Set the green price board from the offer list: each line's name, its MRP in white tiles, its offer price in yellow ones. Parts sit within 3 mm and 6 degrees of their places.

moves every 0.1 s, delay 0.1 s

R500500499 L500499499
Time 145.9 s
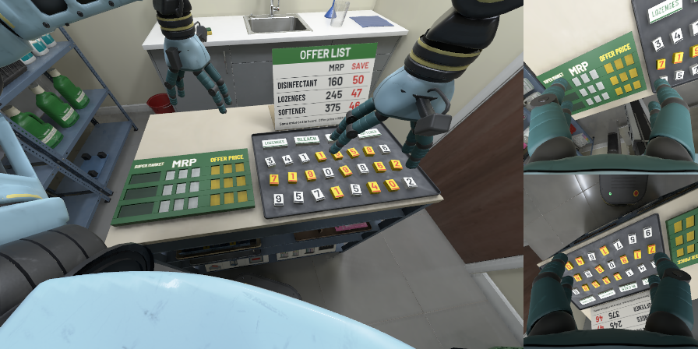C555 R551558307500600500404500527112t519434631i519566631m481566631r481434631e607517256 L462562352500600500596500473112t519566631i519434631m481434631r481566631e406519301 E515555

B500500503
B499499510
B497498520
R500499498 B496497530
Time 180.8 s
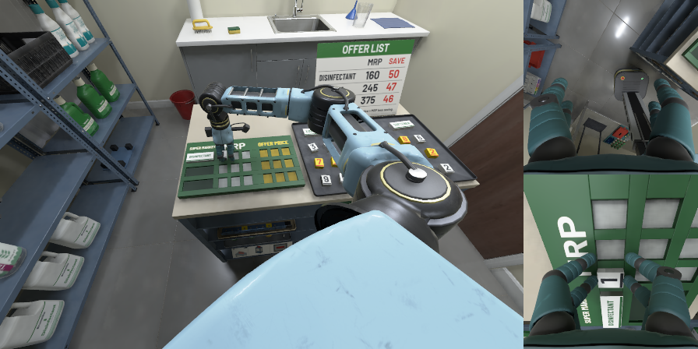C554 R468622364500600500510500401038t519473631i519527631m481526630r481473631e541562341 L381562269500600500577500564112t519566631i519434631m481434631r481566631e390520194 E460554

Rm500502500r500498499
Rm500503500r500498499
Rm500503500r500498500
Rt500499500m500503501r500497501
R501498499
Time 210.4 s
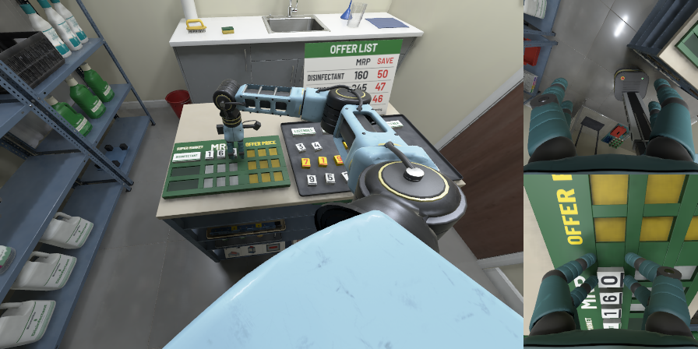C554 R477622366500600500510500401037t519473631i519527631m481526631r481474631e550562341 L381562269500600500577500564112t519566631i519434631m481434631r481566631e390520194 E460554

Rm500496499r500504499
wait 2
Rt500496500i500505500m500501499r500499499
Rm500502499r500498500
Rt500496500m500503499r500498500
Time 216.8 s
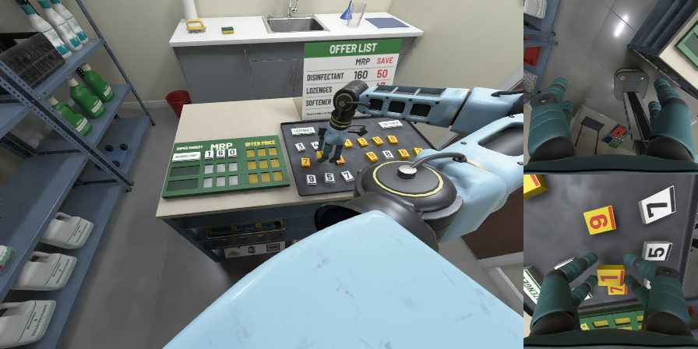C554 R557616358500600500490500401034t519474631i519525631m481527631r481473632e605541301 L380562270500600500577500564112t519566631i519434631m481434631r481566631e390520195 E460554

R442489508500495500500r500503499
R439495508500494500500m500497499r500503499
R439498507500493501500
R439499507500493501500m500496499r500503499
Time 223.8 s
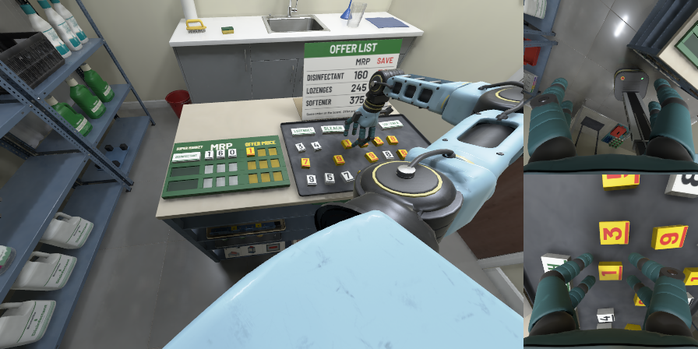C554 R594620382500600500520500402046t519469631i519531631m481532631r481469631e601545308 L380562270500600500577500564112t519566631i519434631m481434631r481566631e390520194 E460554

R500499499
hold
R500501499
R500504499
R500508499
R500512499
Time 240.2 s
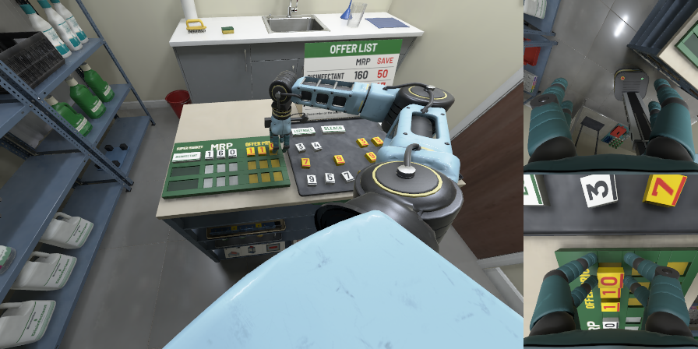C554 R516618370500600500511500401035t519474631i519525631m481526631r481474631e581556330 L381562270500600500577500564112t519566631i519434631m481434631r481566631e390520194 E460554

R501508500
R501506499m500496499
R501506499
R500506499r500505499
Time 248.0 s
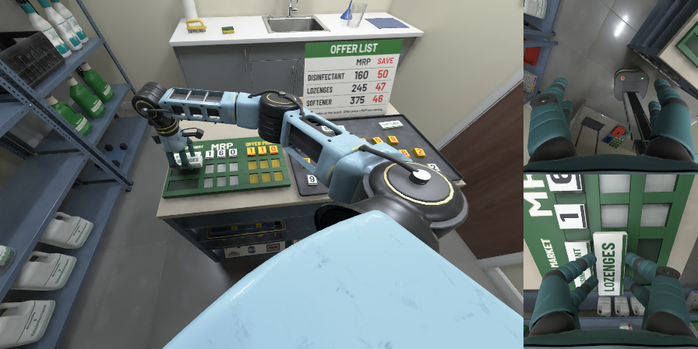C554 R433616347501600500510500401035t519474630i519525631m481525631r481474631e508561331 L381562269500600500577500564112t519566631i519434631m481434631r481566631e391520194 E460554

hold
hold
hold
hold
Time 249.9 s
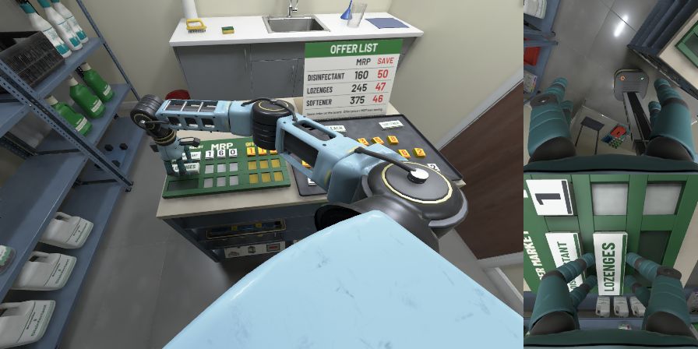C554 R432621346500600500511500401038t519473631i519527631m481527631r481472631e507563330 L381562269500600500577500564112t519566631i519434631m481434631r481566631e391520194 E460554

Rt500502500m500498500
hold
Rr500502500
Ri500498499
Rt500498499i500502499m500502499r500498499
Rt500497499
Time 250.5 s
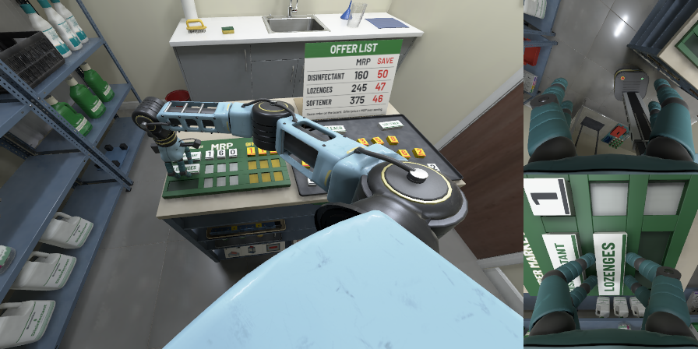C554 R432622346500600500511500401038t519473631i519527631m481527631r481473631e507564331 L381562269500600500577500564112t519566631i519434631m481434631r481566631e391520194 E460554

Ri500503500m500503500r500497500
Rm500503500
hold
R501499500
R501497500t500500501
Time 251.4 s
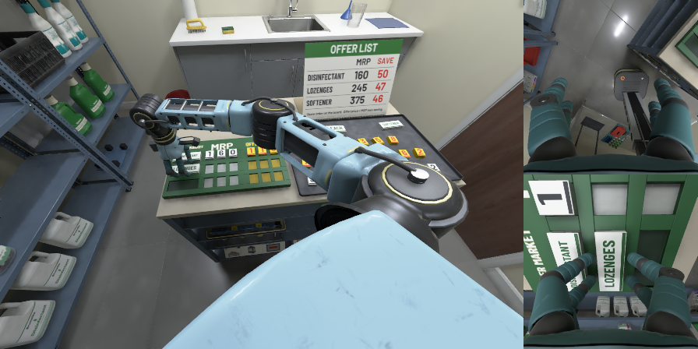C554 R432619345500600500511500401044t519470631i519530631m481530630r481470631e508562331 L381562269500600500577500564112t519566631i519434631m481434631r481566631e391520194 E460554

R501481500
R501483500
R502488500
hold
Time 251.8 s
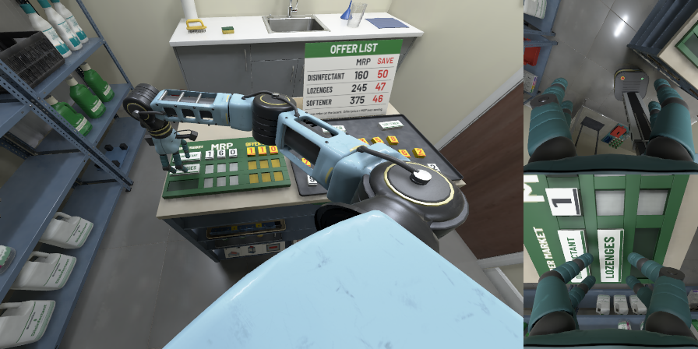C554 R432614346500600500511500401045t519469631i519530631m481530630r481469631e507560331 L381562269500600500577500564112t519566631i519434631m481434631r481566631e391520194 E460554

hold
hold
R501500499
B499499500
B495492499
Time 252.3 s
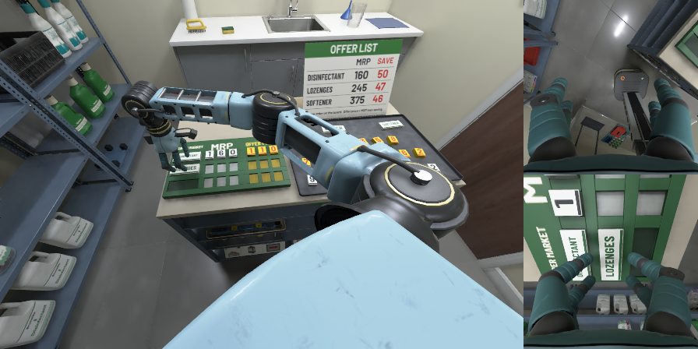C554 R432613346500600500511500401045t519469631i519530631m481530630r481469631e508559331 L381562269500600500577500564112t519566631i519434631m481434631r481566631e391520194 E460554

B487479498
B480468498
B478465498
B482471498
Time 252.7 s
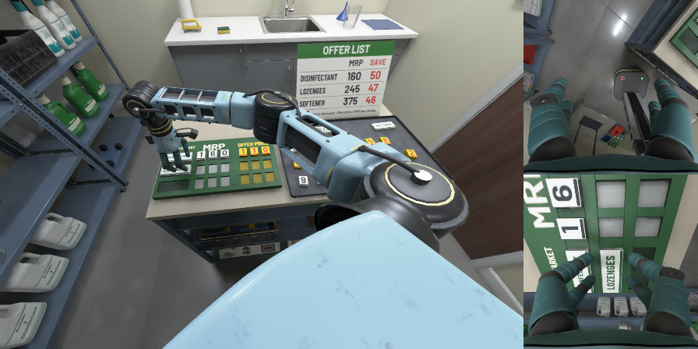C554 R433613346500600500511500401045t519469631i519530631m481530630r481469631e509559332 L382562270500600500577500564112t519566631i519434631m481434631r481566631e391519194 E460554

B490483499
hold
hold
hold
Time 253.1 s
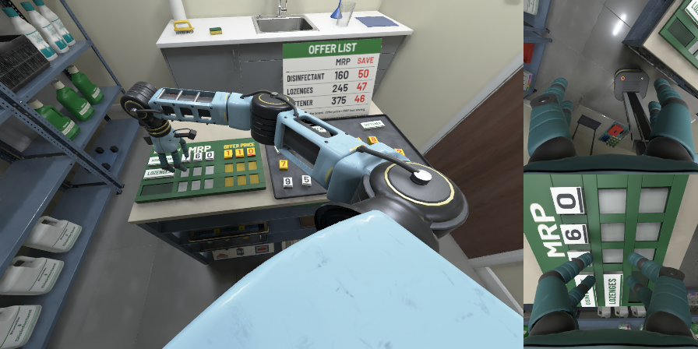C554 R431613345500600500511500401045t519469631i519530631m481530630r481469631e505560331 L380562269500600500577500564112t519566631i519434631m481434631r481566631e389520194 E460554

hold
hold
hold
hold
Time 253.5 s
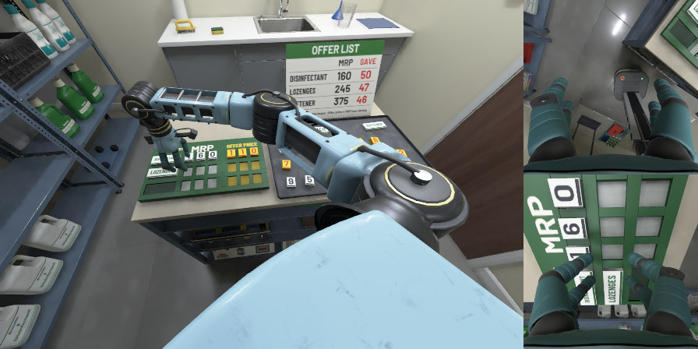C554 R432613346500600500511500401045t519469631i519530631m481530630r481469631e507559332 L381562269500600500577500564112t519566631i519434631m481434631r481566631e390520194 E460554

hold
hold
hold
hold
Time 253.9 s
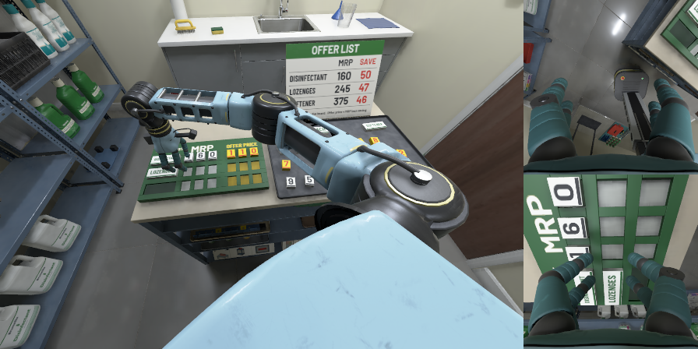C554 R432613345500600500511500401045t519469631i519530631m481530630r481469631e508559331 L381562269500600500577500564112t519566631i519434631m481434631r481566631e391520194 E460554

hold
R511499500
R521500500
R536500500
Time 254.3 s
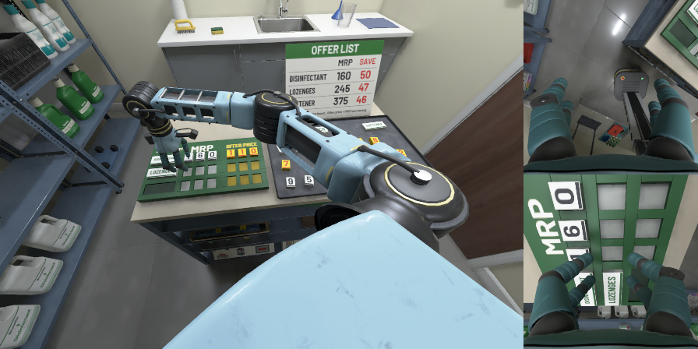C554 R435613346500600500511500401045t519469631i519530631m481530630r481469631e511560333 L381562269500600500577500564112t519566631i519434631m481434631r481566631e391520194 E460554

R548500500
R559499500
R565499500
R568499501499501499500
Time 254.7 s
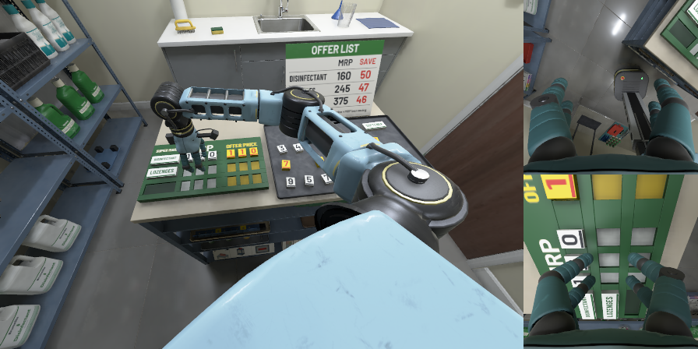C554 R453613346499600501511501401045t519469631i519530631m481530630r481469631e529561340 L381562269500600500577500564112t519566631i519434631m481434631r481566631e390520194 E460554

R569500500499501499500
R568500500
R568500500499501499500
R568500500
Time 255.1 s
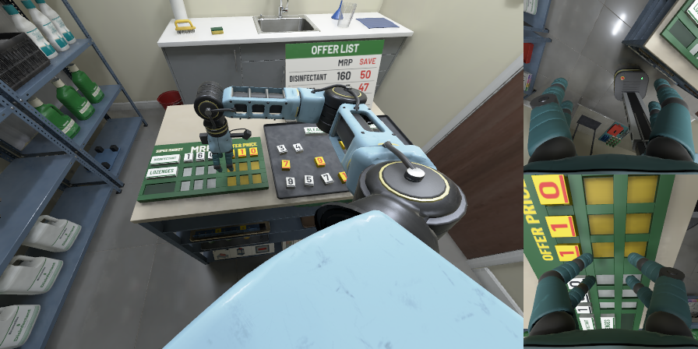C554 R473613346499600501510501400045t519469631i519530631m481530630r481469631e547561341 L381562269500600500577500564112t519566631i519434631m481434631r481566631e390520194 E460554

R569500500499501499500
R568500500
R568500500500501499500
R568500500500502499500
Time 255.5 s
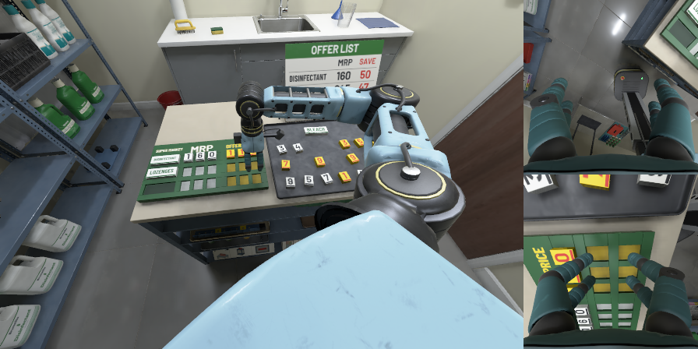C554 R500613346499600501509501400045t519469631i519530631m481530630r481469631e576557333 L381562269500600500577500564112t519566631i519434631m481434631r481566631e390520194 E460554

R568500500
R568499500
R568499500499501499500
R568499500
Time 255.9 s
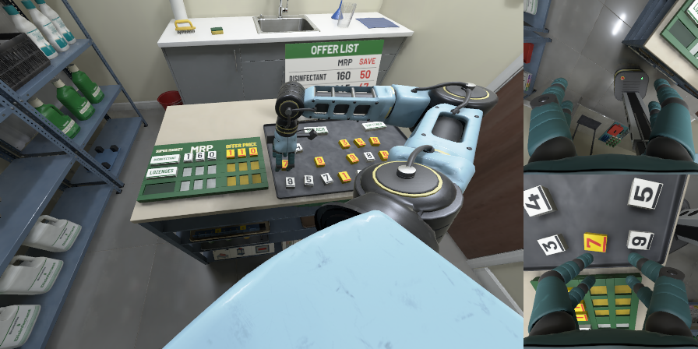C554 R520613346499600501507501400045t519469631i519530631m481530630r481469631e590551323 L381562270500600500577500564112t519566631i519434631m481434631r481566631e390520194 E460554

R567500500499502499500e534477449
R567500500e528482449
R567499500
R567499499500501500500
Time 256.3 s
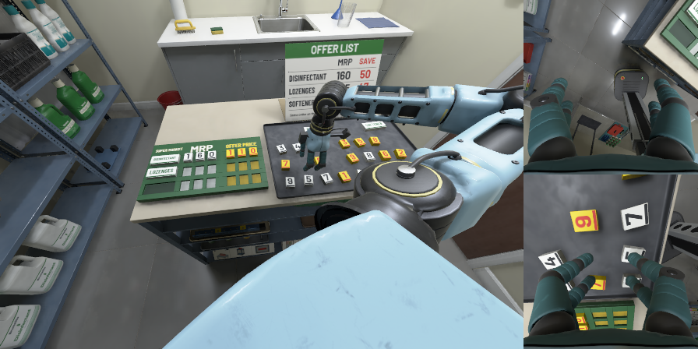C554 R547613346500600500505500400045t519469631i519530631m481530630r481469631e605541300 L380562270500600500577500564112t519566631i519434631m481434631r481566631e390520195 E460554

R567500499
R567499499500502499500
R566499500
R567499500500502499500e504495467
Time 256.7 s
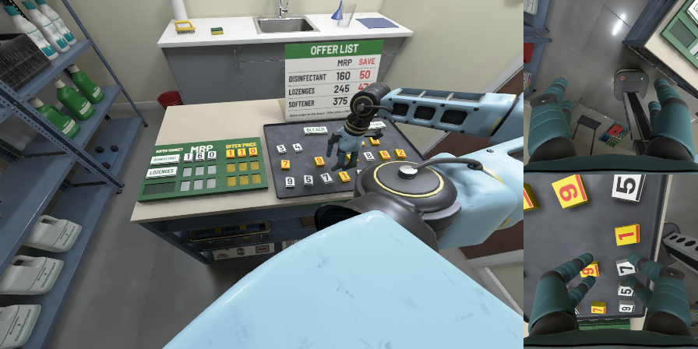C554 R567613346499600500504500400045t519469631i519530631m481530630r481469631e608537287 L380562270500600500577500564112t519566631i519434631m481434631r481566631e390520195 E460554

R567500500e503499472
R567500499e502501477
R567499500500501499500e501500483
R566499500e501503488
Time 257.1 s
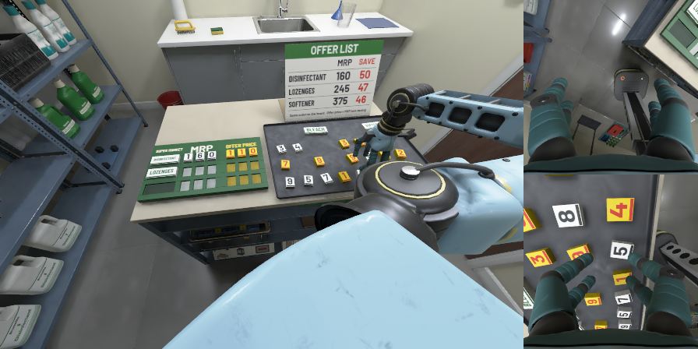C554 R591613347499600500502500400045t519469631i519530631m481530630r481469631e609535277 L380562270500600500577500564112t519566631i519434631m481434631r481566631e390520195 E460554

R566499500500501499500
R566500500
R567500500500501499500
R567501500
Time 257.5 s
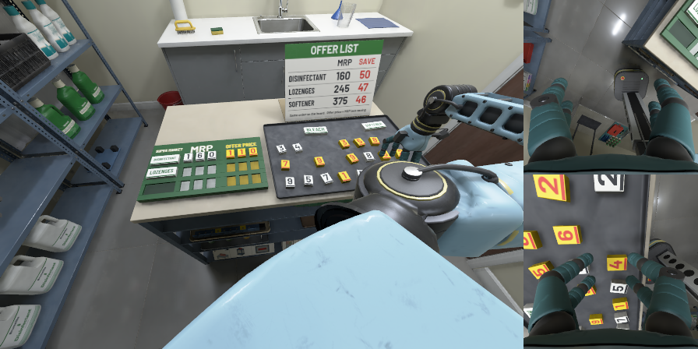C554 R615613347499600500501500400045t519469631i519530631m481530630r481469631e610536274 L380562270500600500577500564112t519566631i519434631m481434631r481566631e390520195 E460554

R565503500500501499500
R560508500e501514515
R552513500e501519517
R536517501e500515516
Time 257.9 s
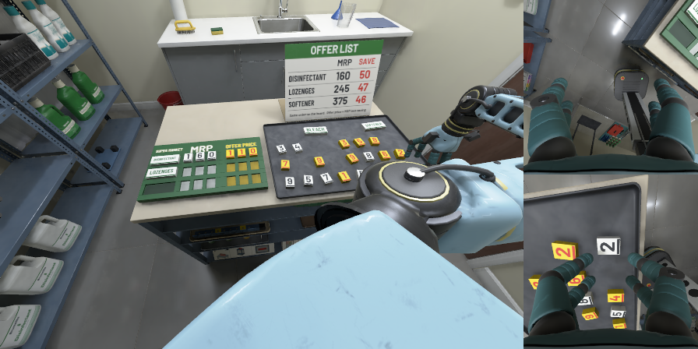C554 R639616347499600499500499400045t519469631i519530631m481530630r481469631e610542279 L380562270500600500577500564112t519566631i519434631m481434631r481566631e390520195 E460554

R521518501e500513513
R509512501e499505507
Re500504503
hold
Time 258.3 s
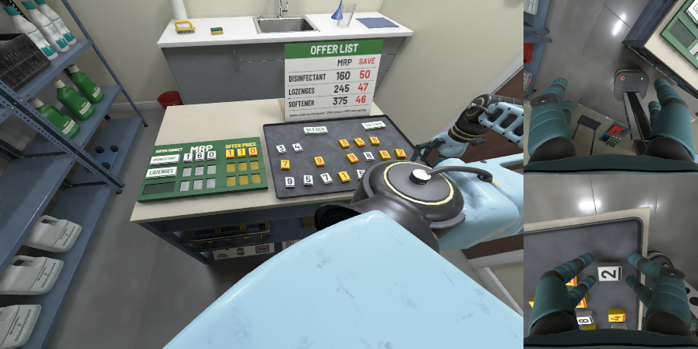C554 R645621347500600499500499400045t519469631i519530631m481530630r481469631e610545282 L380562270500600500577500564112t519566631i519434631m481434631r481566631e389520195 E460554

hold
hold
R500500499
hold
R499501499
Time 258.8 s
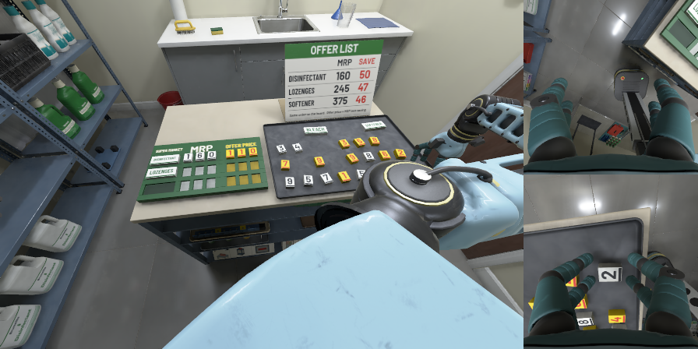C554 R645621347500600499500499400045t519469631i519530631m481530630r481469631e610545282 L380562270500600500577500564112t519566631i519434631m481434631r481566631e389520195 E460554

R498503499
R498507500
R499511500
R500511499
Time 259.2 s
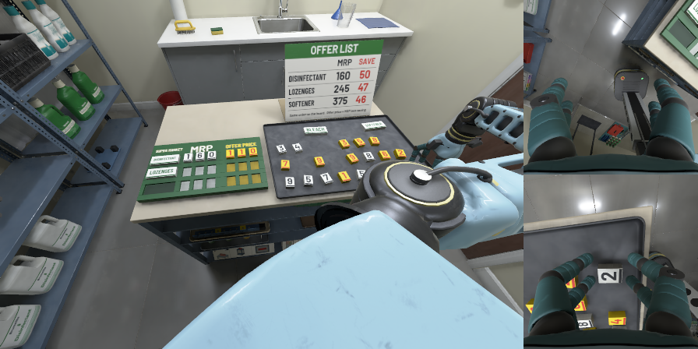C554 R645623347500600499500499400045t519469631i519530631m481530630r481469631e610546283 L380562270500600500577500564112t519566631i519434631m481434631r481566631e390520195 E460554

R500507499
hold
hold
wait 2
R499499498
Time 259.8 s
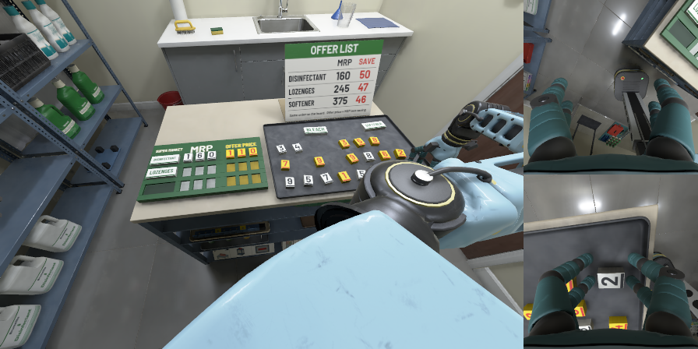C554 R645625347500600499500499400045t519469631i519530631m481530630r481469631e610546284 L380562270500600500577500564112t519566631i519434631m481434631r481566631e390520195 E460554

R498499497
hold
hold
hold
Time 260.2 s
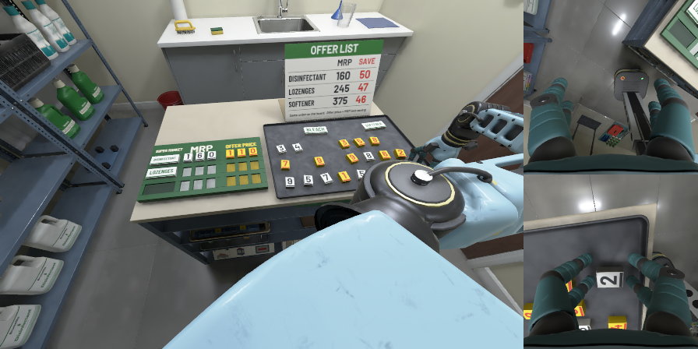C554 R644625347500600499500499400045t519469631i519530631m481530630r481469631e610546283 L380562270500600500577500564112t519566631i519434631m481434631r481566631e390520195 E460554

hold
Rt500504500i500496500m500496500r500505500
hold
Rt500505500i500496500
Ri500494499m500494499r500506499
Rt500511497i500482495m500482495r500518495
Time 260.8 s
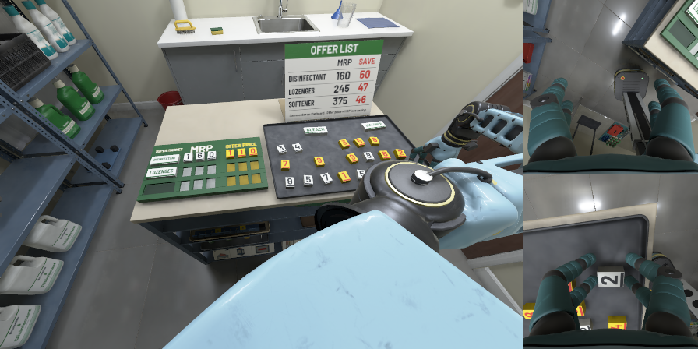C554 R644625347500600499500499400036t519474631i519526631m481527630r481473631e610546283 L380562270500600500577500564112t519566631i519434631m481434631r481566631e390520195 E460554

Rt500518494i500472490m500472490r500528490
R500495499t500498501i500504502m500500501r500500501
R499486499i500513504
R492476498
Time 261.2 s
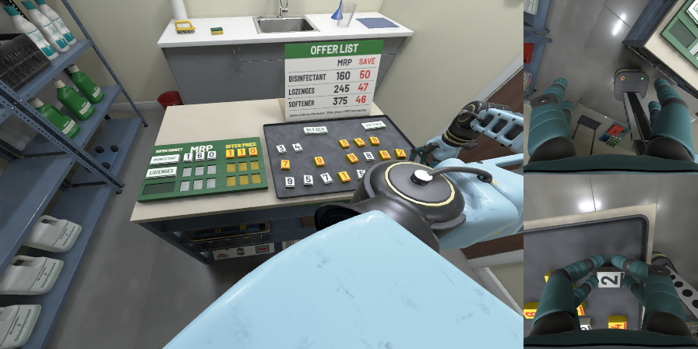C554 R644624347500600499500499400015t519482629i519513628m481526631r481474631e610546283 L380562270500600500577500564112t519566631i519434631m481434631r481566631e389520195 E460554

R479469498
R463471498m500498500r500502499
R448479498
R438488498m500497500r500503499e499489483
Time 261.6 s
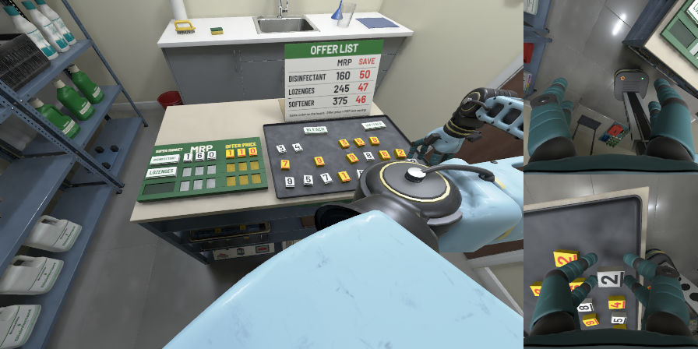C554 R633614347501600500500500400034t519475631i519525631m481527631r481473631e610539277 L380562270500600500577500564112t519566631i519434631m481434631r481566631e389520195 E460554

R434494498500499501500e499492487
R433498498
R433499497m500497500r500503500
R432500497500499501500
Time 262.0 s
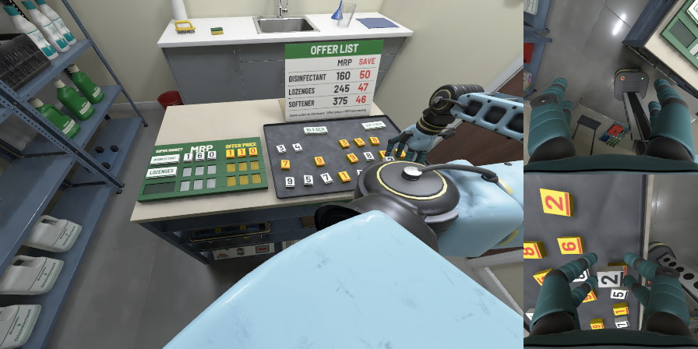C554 R613613347501600500501500400034t519475631i519525631m481527632r481473631e610536274 L380562270500600500577500564112t519566631i519434631m481434631r481566631e390520195 E460554

R432500497m500496499r500504499e499497507
R432500498500499501500r500504499e500500511
R433500498500499501500e500502516
R433499498500498501500m500496499e499504523
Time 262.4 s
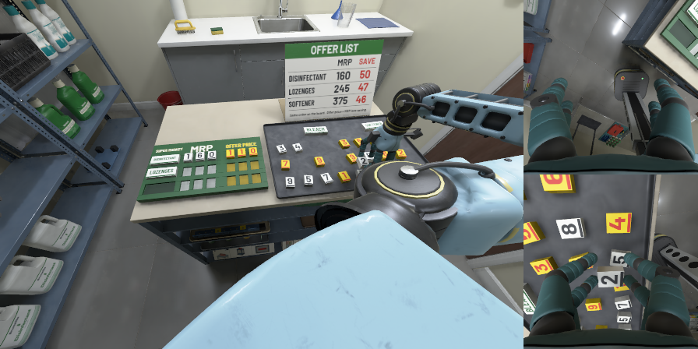C554 R587613347501600500502500400034t519475631i519525631m481527632r481474631e609534277 L380562270500600500577500564112t519566631i519434631m481434631r481566631e390520195 E460554

R433500497r500504499
R433500498
R433500498500499502500m500495499r500505499
R433499498
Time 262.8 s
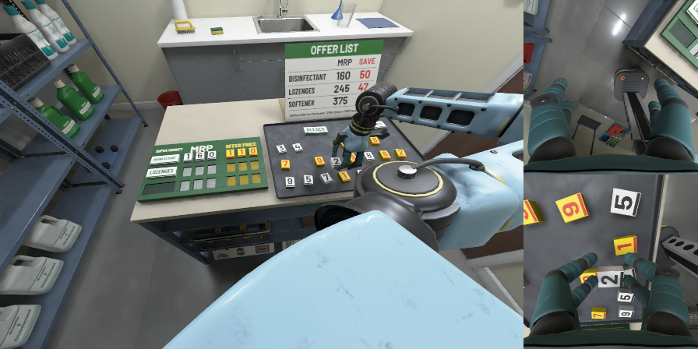C554 R566613346501600500504500400034t519475631i519525631m481526632r481474631e608535285 L380562270500600500577500564112t519566631i519434631m481434631r481566631e390520195 E460554

R433499498500498501500
R433499497m500495498
R434500498
R434500498500499501500
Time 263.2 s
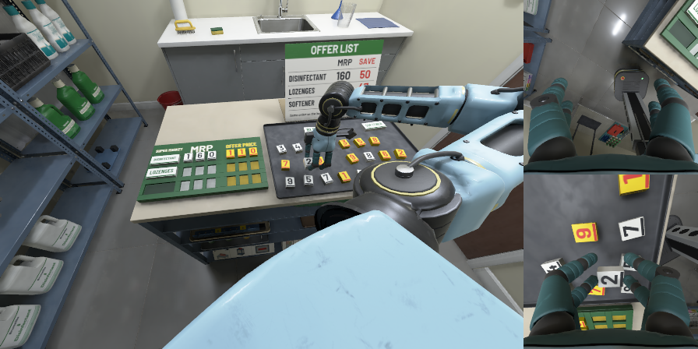C554 R540613346501600500506500400034t519475631i519525631m481526631r481474631e602542306 L380562270500600500577500564112t519566631i519434631m481434631r481566631e390520195 E460554

R434500498500498501500m500495499
R433499498r500506499
R433499498
R434499498501499501500m500494499
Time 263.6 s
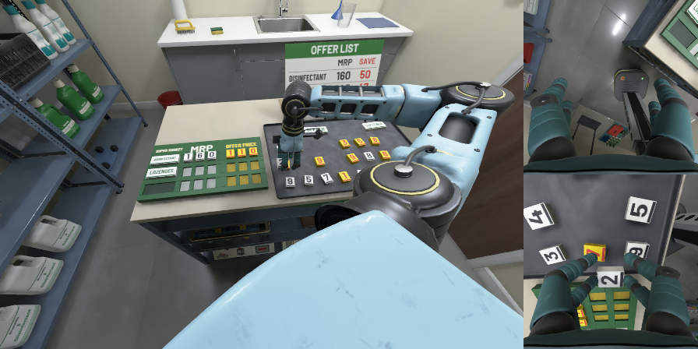C554 R516613346501600499507499400034t519475631i519525631m481526631r481474631e589552324 L380562270500600500577500564112t519566631i519434631m481434631r481566631e390520194 E460554

R434499497e445522537
R434499497501498501500r500506499e441518532
R434499498e438514527
R434499498
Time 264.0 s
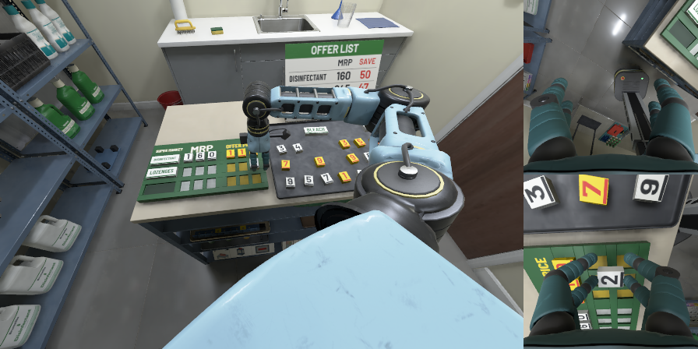C554 R493613345501600500509500400034t519475631i519525631m481526631r481474631e568559336 L381562270500600500577500564112t519566631i519434631m481434631r481566631e390520194 E460554

R434499498500499501500
R434499498
R434499498m500493499r500507499
R435500498501499501500
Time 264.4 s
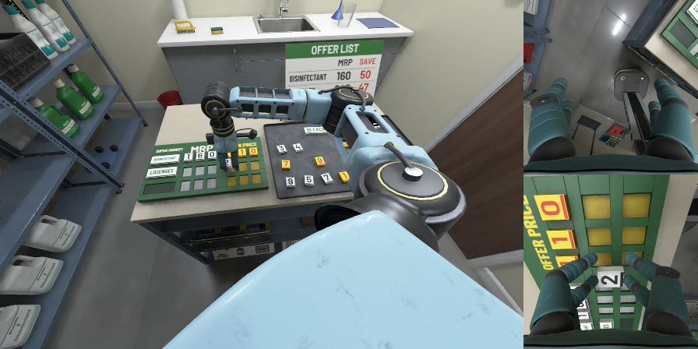C554 R469613345501600499510499400034t519475631i519525631m481526631r481474631e545563341 L381562269500600500577500564112t519566631i519434631m481434631r481566631e390520194 E460554

R435500498
R438503498m500493499
R442506499501499501500
R454510500
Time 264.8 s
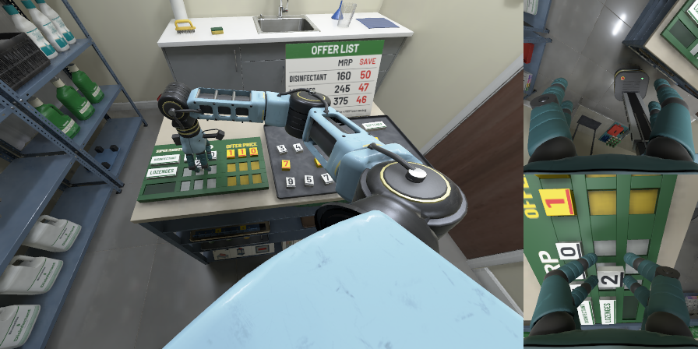C554 R449613345501600499510499401034t519475631i519525631m481526631r481474631e528563339 L381562269500600500577500564112t519566631i519434631m481434631r481566631e390520194 E460554

R468512500r500507498
R483511501
R494508501
Rr500507498
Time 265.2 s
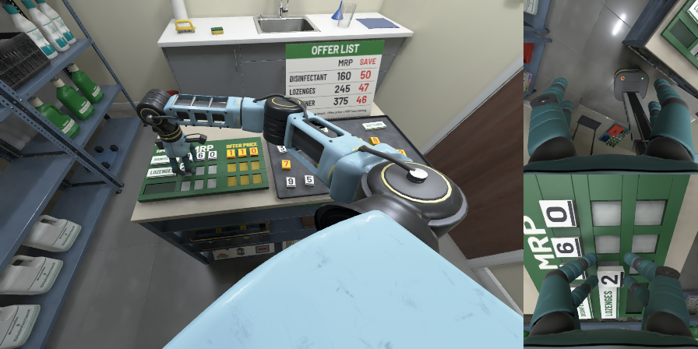C554 R438617344501600499511499401034t519475631i519525631m481526631r481474631e514563334 L381562269500600500577500564112t519566631i519434631m481434631r481566631e391520194 E460554

Rm500492499
Rr500508498
R501499500
R501499500m500492498
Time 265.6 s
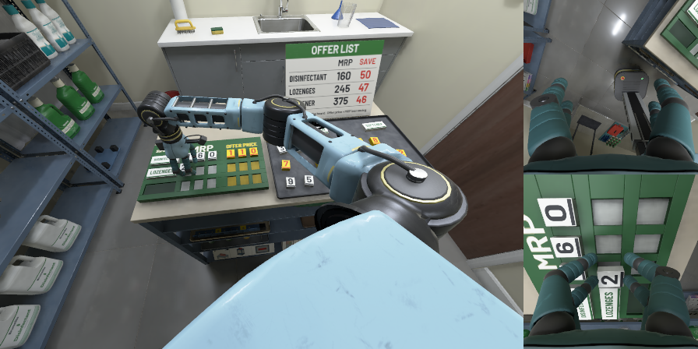C554 R438618345500600500511500401034t519475631i519525631m481526632r481474631e514564334 L381562269500600500577500564112t519566631i519434631m481434631r481566631e391520194 E460554

R501501501t500498500i500502500m500494498r500506499
R502504502
R503506502r500505499
R502506501
R502505501
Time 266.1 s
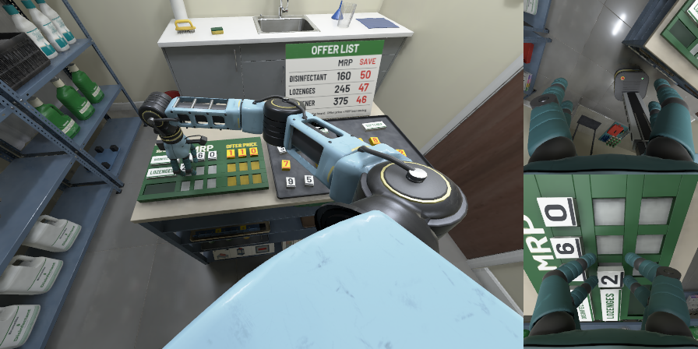C554 R438620345500600500511500401038t519473631i519527631m481526631r481474631e514564334 L381562269500600500577500564112t519566631i519434631m481434631r481566631e391520194 E460554

R501506500m500495498
R502506500
hold
Rm500495499r500505499
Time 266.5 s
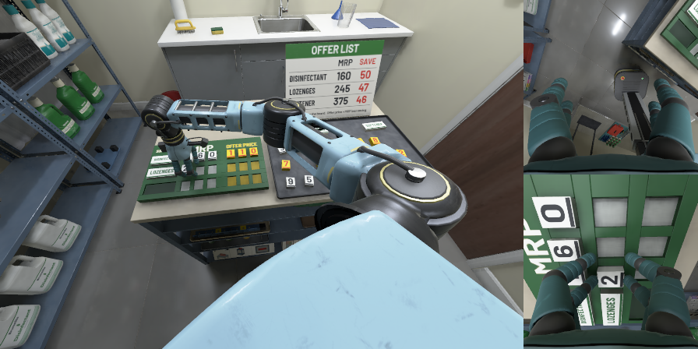C554 R438621346500600500511500401038t519473631i519527631m481526631r481474631e514565334 L381562269500600500577500564112t519566631i519434631m481434631r481566631e391520194 E460554

Rr500504499
Rm500495500
R501499499
Rm500495500
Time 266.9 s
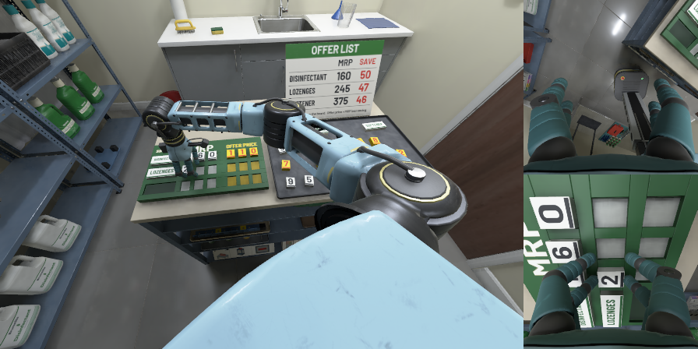C554 R438622346500600500511500401038t519473631i519527631m481527631r481474631e514565334 L381562269500600500577500564112t519566631i519434631m481434631r481566631e391520194 E460554

hold
R502499500m500496499r500503499
hold
hold
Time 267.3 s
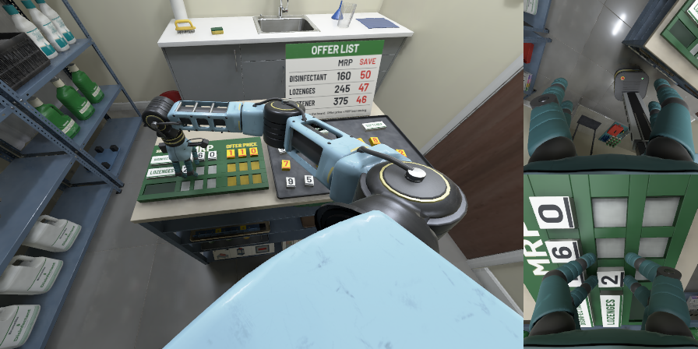C554 R438622345500600500511500401038t519473631i519527631m481527631r481474631e514565334 L381562269500600500577500564112t519566631i519434631m481434631r481566631e391520194 E460554

hold
Rt500496500i500504500m500500499r500499499
Rm500501499r500498499
Rm500502500r500497500
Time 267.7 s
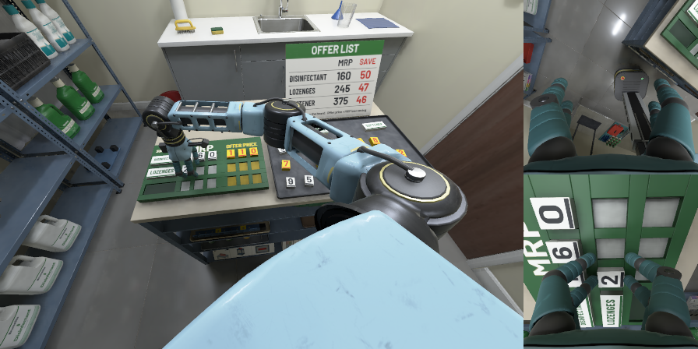C554 R438622346500600500511500401039t519472631i519528631m481527631r481473631e514565334 L381562269500600500577500564112t519566631i519434631m481434631r481566631e391520194 E460554

Rm500502500r500497500
Rm500503500r500497501
Rm500503500
R501497500
